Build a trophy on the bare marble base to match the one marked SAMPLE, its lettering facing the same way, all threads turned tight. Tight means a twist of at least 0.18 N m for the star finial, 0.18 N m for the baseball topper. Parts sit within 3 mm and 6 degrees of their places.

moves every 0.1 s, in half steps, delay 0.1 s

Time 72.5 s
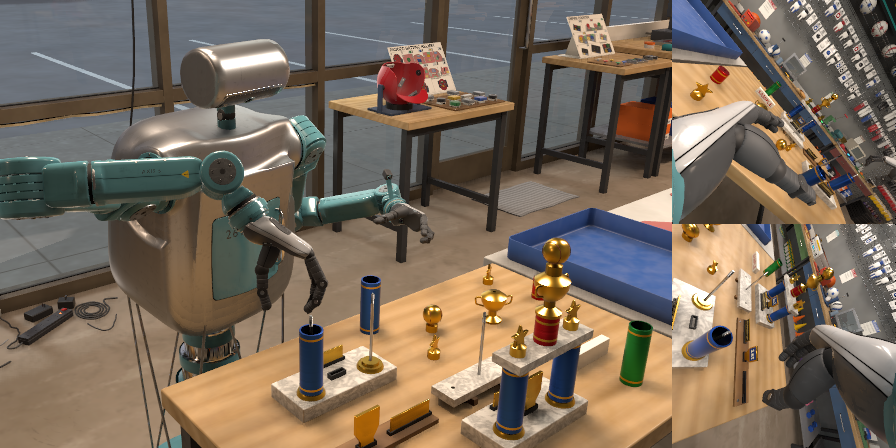C520 R482628504499595470600499494051t515514624i521580625m504580625e384583504 L538654650458497409410486542096t515512623i521394624m504394625e464668711

B505563503
B505565502
R502500499 B505567502
B505568503
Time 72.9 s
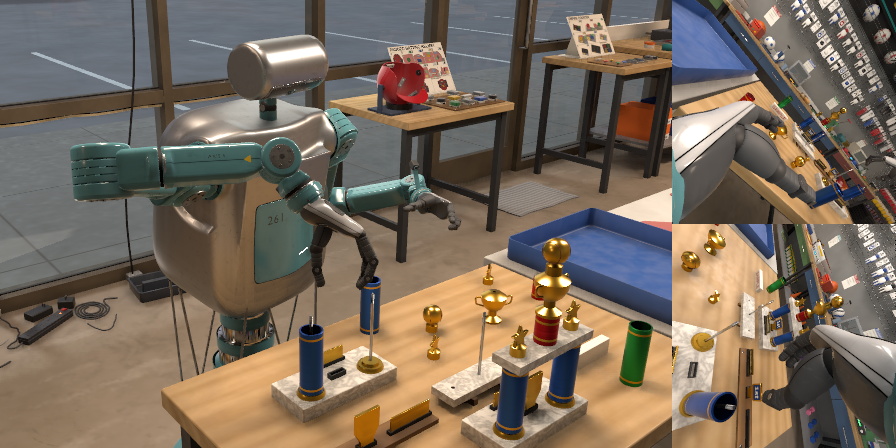C520 R503628526499595470600499495051t515514624i521580625m504580625e405583525 L558654672459497409410486541096t515512623i521394624m504394625e483668732

B505567503
B505565503
B505563502
B504560502
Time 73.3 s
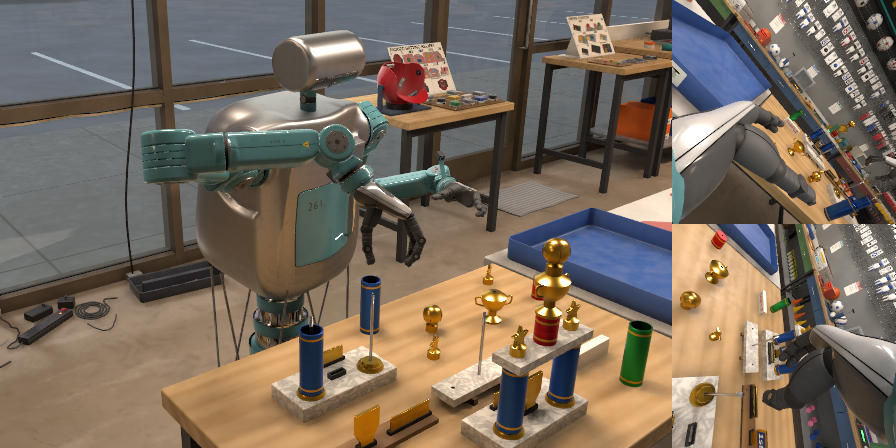C520 R524628549500595470600499496051t515514624i521580625m504580625e427583547 L578654695460497409410486540096t515512623i521394624m504394625e503668755

B504556502
B504550502
B503544502
B502537502
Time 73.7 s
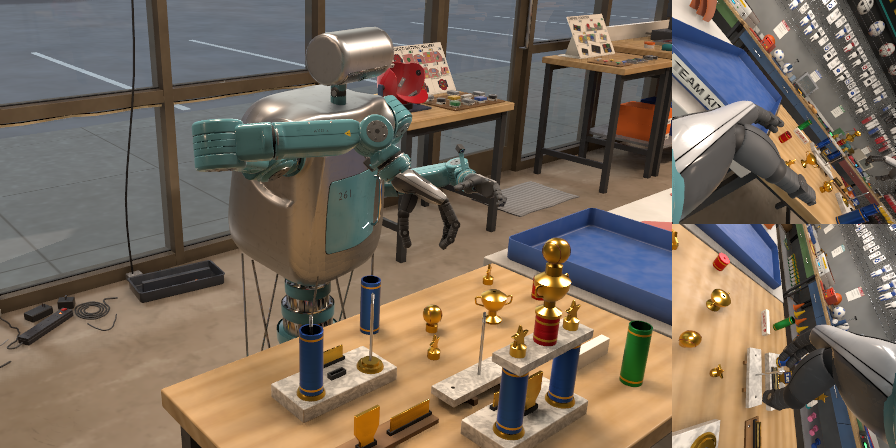C520 R542628567500595470600499497051t515514624i521580625m504580625e445583565 L595654714460497408409486540096t515512623i521394624m504394625e519668774

B502529501
B502522501
B501514501
B501506500
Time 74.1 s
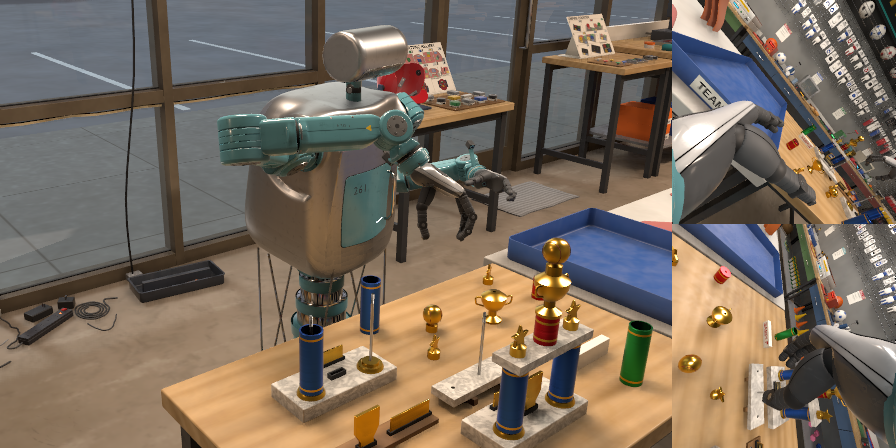C520 R550628577500595470600499497051t515514624i521580625m504580625e454583576 L603654724461497408409486539096t515512623i521394624m504394625e528668785

hold
hold
hold
hold
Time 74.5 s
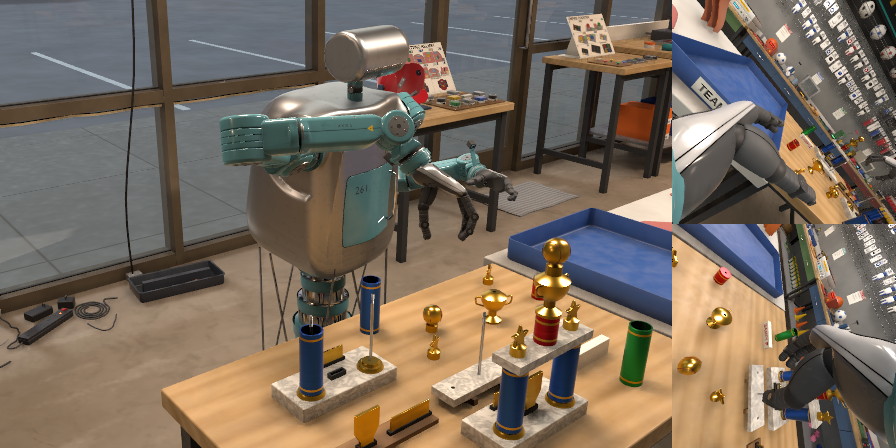C520 R550628577500595470600499497051t515514624i521580625m504580625e455583576 L603654724461497408409486540096t515512623i521394624m504394625e529668786

hold
hold
R492506484t500505500i500495500m500495500
R483512466t500511500i500489500m500490500
R471520443500504500500t500512500i500488500m500488500
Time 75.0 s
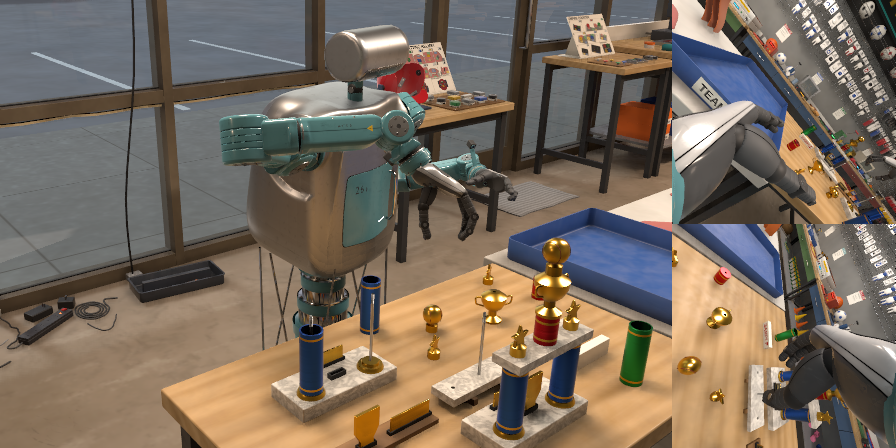C520 R550628576500595470600499497050t515514624i521579625m504579625e455584576 L603654724461497408409486539096t515512623i521394624m504394625e529668786

R464524426500510500500t500507500i500493500m500493500
R459528416501520502500t500506499i500496499m500498500
R457528412501530502500t500501500i500498500m500498500
R456530410501534502500t500501500i500498500m500499500e481516503
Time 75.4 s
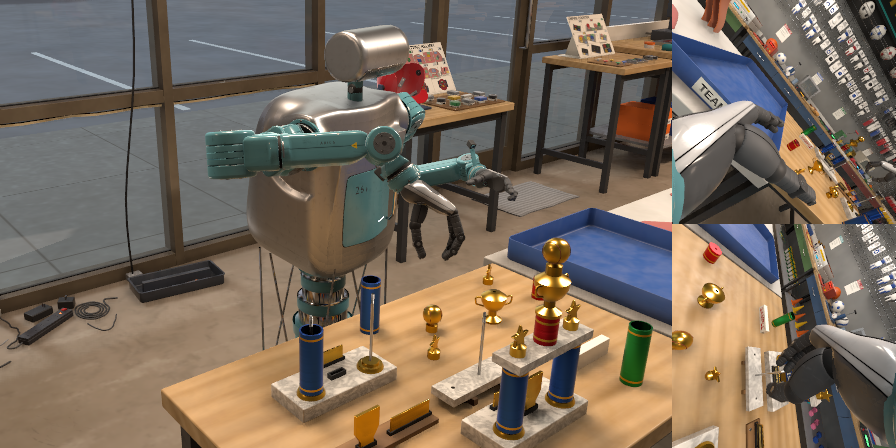C520 R543633561497595470599499489028t515525624i521568625m504568625e448590576 L603654724461497408409486539096t515512623i521394624m504394625e529668786

R456530410499534503500t501510498i500493499m501496499
R457528412499534503500t500501500i500498500m500498500
R457530412497534504500t500505499i500497499
R457530412496534502500t499497501i500502501
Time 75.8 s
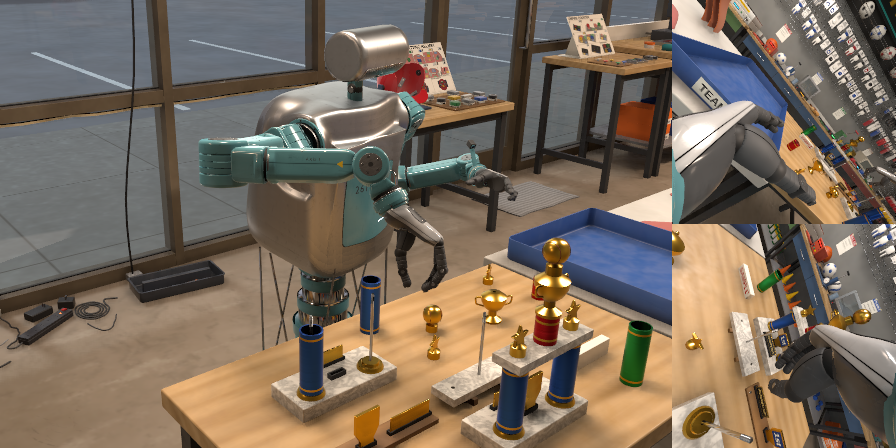C520 R533639542489596473594501465018t516531623i521563625m504565625e445594577 L603654724461497408409486539096t515512623i521394624m504394625e529667786

R457530412496534502500
R459530411495534503500
R459530411493534504500i500501500
R458534414493534504500
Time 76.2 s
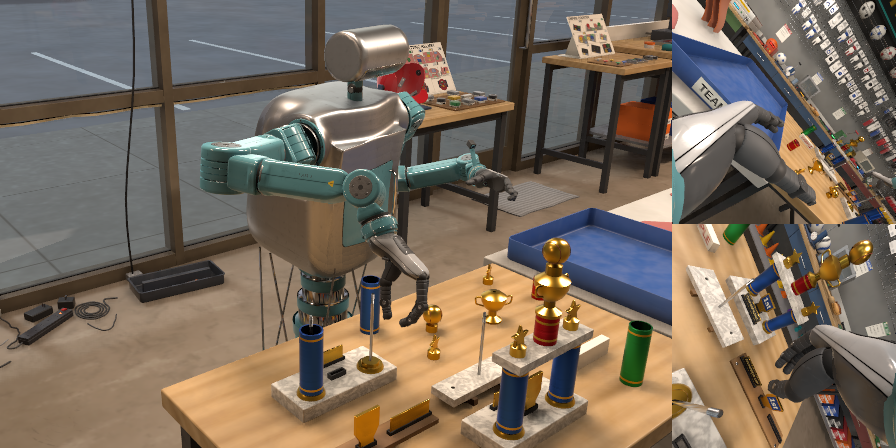C520 R523646523480595475581502442021t515529624i521565626m504565625e446596576 L603654724461497408409486539096t515512623i521394624m504394625e529667786

R461542416493532504500
R467554427495526503500
R473560440494518501500
R483556462496510500500
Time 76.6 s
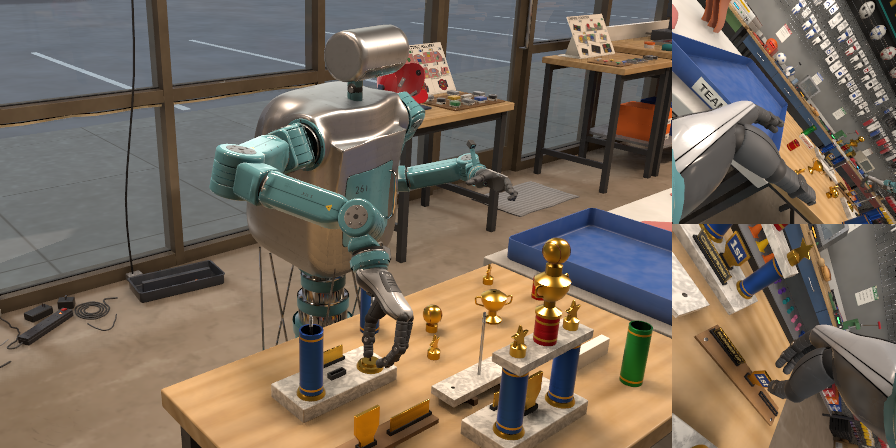C520 R514655505472593477566501425022t515528624i521565625m504565625e452598574 L603654724461497408409486539096t515512623i521394624m504394625e529667786

R491544482
R500524496
R502508499
hold
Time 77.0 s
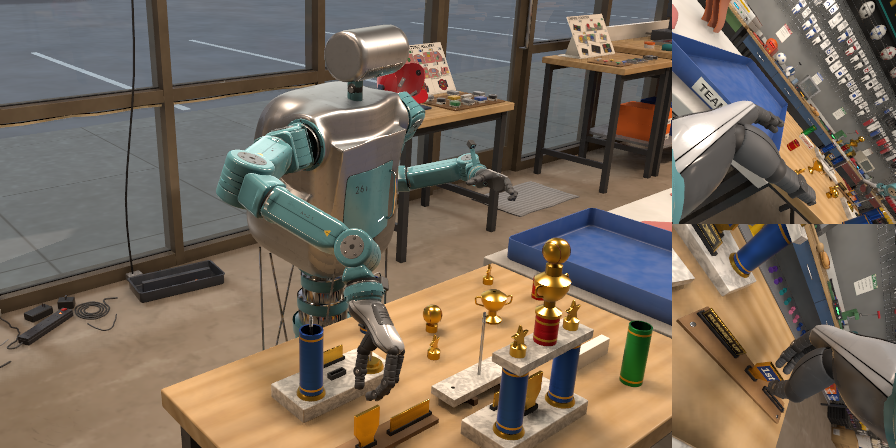C520 R512665499471593477562500422022t515528624i521565625m504565625e455601573 L603654724461497408409486539096t515512623i521394624m504394625e529667786

hold
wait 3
R505508488
R510520475500498500500
R506532472
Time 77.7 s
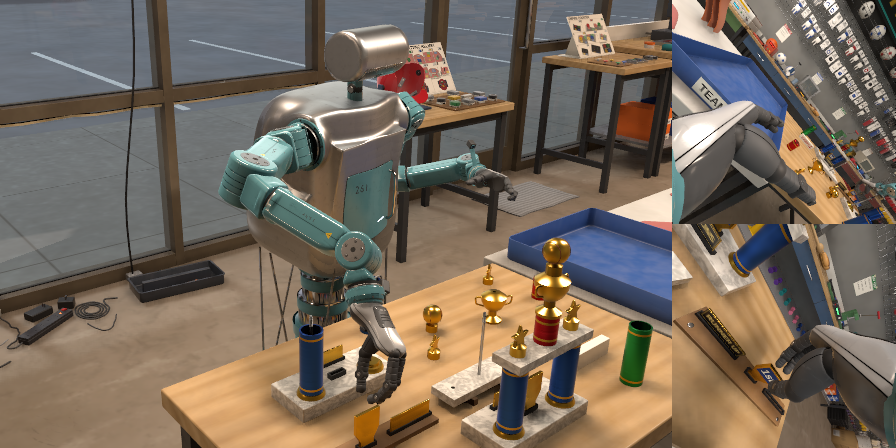C520 R512666498471593477563500422022t515528624i521565625m504565625e456601573 L603654724461497408409486539096t515512623i521394624m504394625e529667786

R498538479
R493532486
R494524492
R496512497
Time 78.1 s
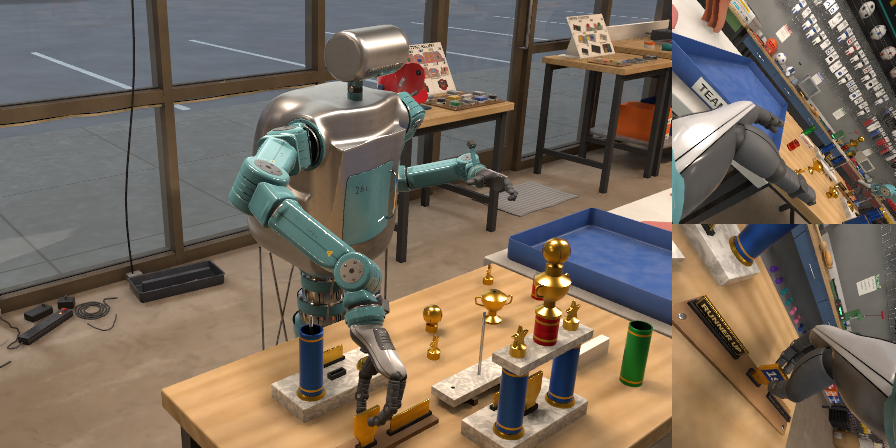C520 R512673494471593476563500422022t515528624i521565625m504565625e462604572 L603654724461497408409486539096t515512623i521394624m504394625e529667786

hold
hold
hold
Rt500505500i500495500m500495500
hold
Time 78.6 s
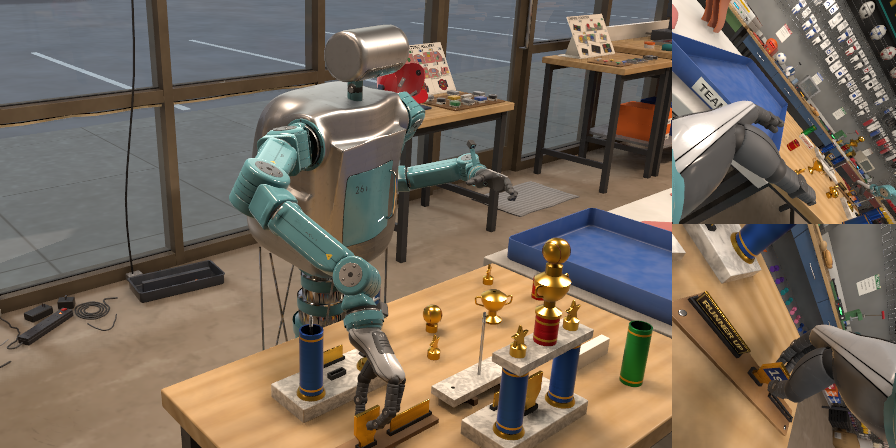C520 R512674493471593476563500422022t515528624i521565625m504565625e462605572 L603654724461497408409486539096t515512623i521394624m504394625e529667786

Rt500505500i500494500m500495500
Rt500505500i500494500m500495500
Rt500504500i500494500m500495500
Rt500505500i500494500m500495500
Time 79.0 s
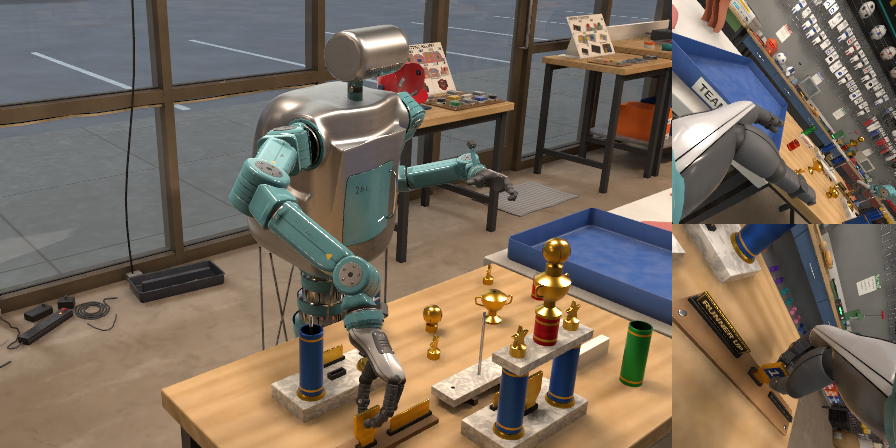C520 R512674493471593476563500422008t515535624i521558626m504559625e462605572 L603654724461497408409486539096t515512623i521394624m504394625e529667786

Rt500505500i500494500m500495500
Rt500500499i500498500m500495500
Rt500504498i500496498m500499499
Rt501511496i499493497m501498498
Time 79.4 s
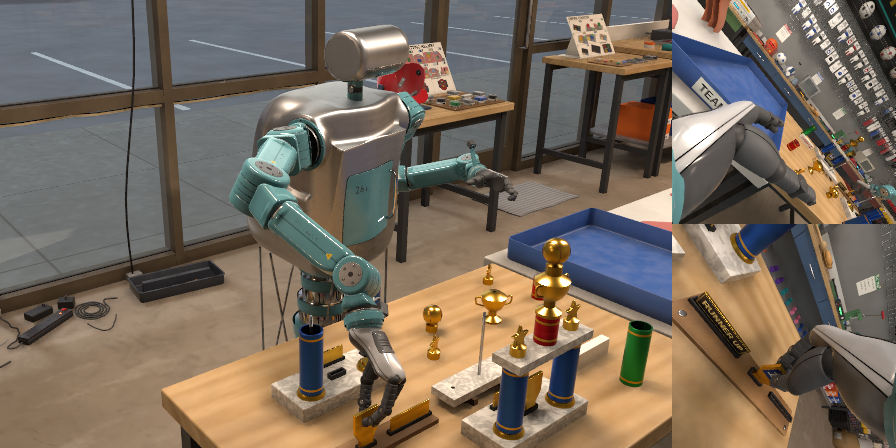C520 R512674493471593476563500422003t515535625i521554626m504554626e462605572 L603654724461497408409486539096t515512623i521394624m504394625e529667786

Rt502517494i499490496m501498498
Rt502518494i499490496m501496498
Rt502516495
Ri499489496
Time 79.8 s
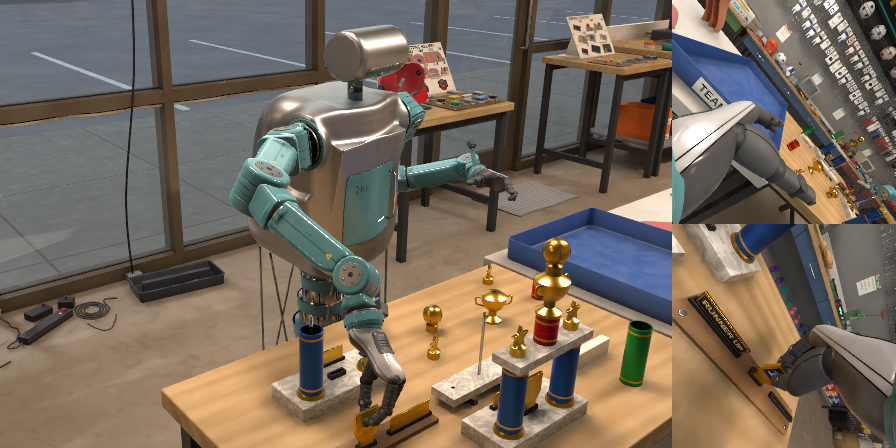C520 R512674493471593476563500422001t515538624i521554626m505555625e462605572 L603654724461497408409486539096t515512623i521394624m504394625e529667786

hold
Ri499489495
hold
R500490500
R500472500
R502446504
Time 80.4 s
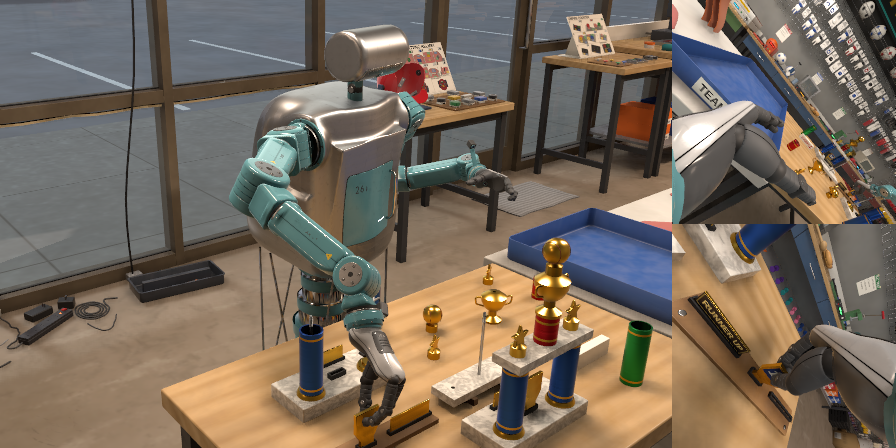C520 R512673493471593476563500422001t515538624i521554625m505555625e461605572 L603654724461497408409486539096t515512623i521394624m504394625e529667786

R503424510501500502500
R509422531
R518438561501502502500
R521456584
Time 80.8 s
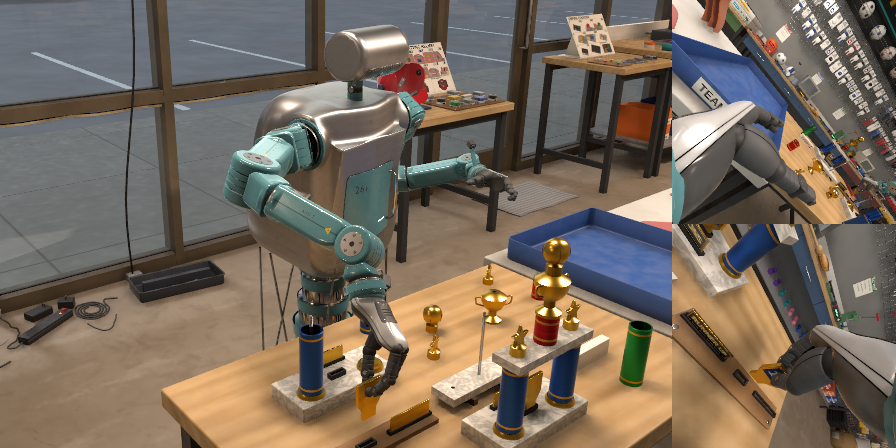C520 R513659497471593476563500423001t515538624i521554625m505555625e457600573 L603654724461497408409486539096t515512623i521394624m504394625e529667786

R516474597e462490509
R499484602503502501500e452498511
R474488599e441512517
R452494590e429526523
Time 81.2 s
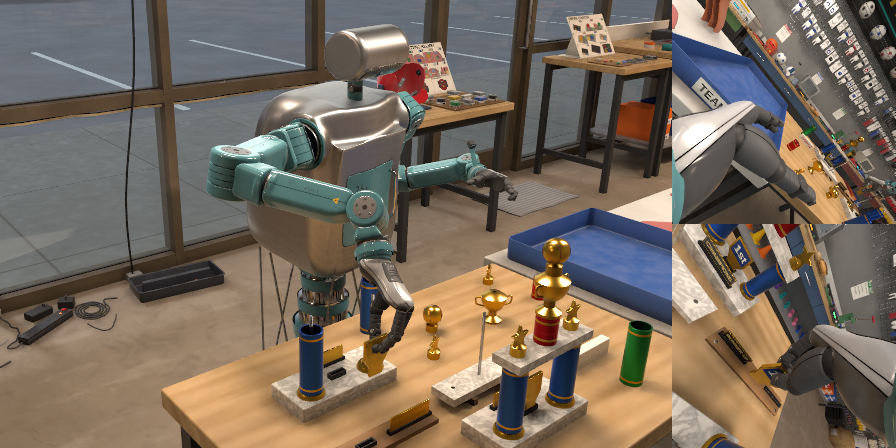C520 R515652516470592476563500422001t515538624i521554625m505555625e448598575 L603654724461497408409486539096t515512623i521394624m504394625e529667786

R438500581
R439518565
R452546547
R470560529
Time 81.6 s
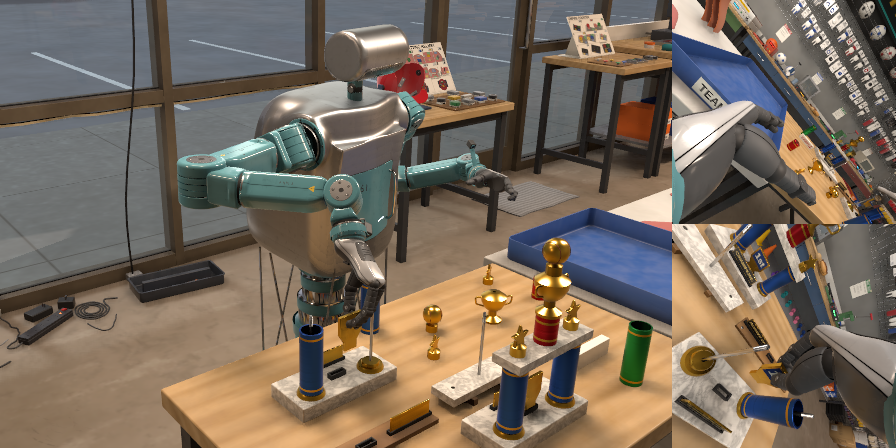C520 R504652533470593477562500422001t515538624i521554625m505555625e432605581 L603653724461497408409486539096t515512623i521394624m504394625e529667786

R486556512
R496538502
R500518500
hold
